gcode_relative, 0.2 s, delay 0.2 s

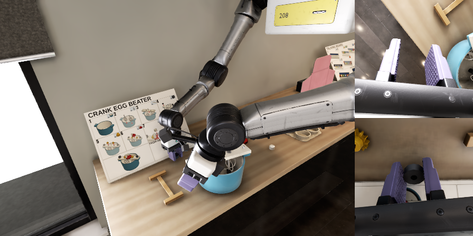R 554 -176 41, 0 0 -100, 99 16 0, 27. L 662 129 209, 33 -37 -87, -75 -67 0, 38. Base. Camera 837 458 555, -40 -81 -44, -87 49 -11

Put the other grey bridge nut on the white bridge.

T1 G91 G1 X-6.2 Y6.6 Z49.2 A0.1 B-0.1 C22.2 S0.0
